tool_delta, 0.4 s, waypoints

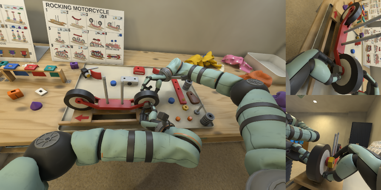R 66 358 335, -31 61 -73, -87 -49 -5, 25, tips 13 14 104, 13 67 106, 6 36 63. L 64 361 275, 0 5 100, 66 -75 4, 9, tips 10 -24 104, 13 -53 105, 5 -38 52. Base. Head -25 31. Camera 454, 9 73 68, 99 -13 0

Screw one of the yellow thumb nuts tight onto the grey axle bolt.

R501501500500502500494t500507500i500501500m500500499 L500500500500500500491t503471487i506531483m500500500 E501500
